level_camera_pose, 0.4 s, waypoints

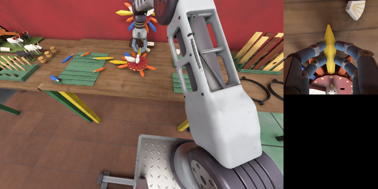R -14 398 681, -1 100 1, 99 1 -11, 16, tips 19 -16 145, 18 15 145, -18 14 145, -18 -16 145. Base. Camera 1299, 0 83 56, 100 0 0
R496599420499600501599501489016t500500500i500500500m500500500r500500500 B500500500

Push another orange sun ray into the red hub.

R497598420499600500599501489040t500488502i500513502m500515502r500489501
